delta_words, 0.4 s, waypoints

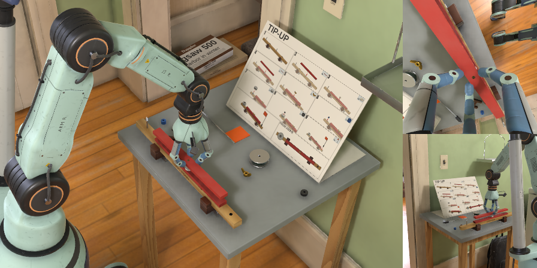R -24 1183 1172, 0 100 0, -92 0 39, 28, tips 0 -22 146, 22 13 147, -17 8 146. Base. Camera 1274, 0 68 73, 100 0 0

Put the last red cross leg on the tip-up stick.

R down 8 tipaway 0 close 15t500501500i496498499m503500499
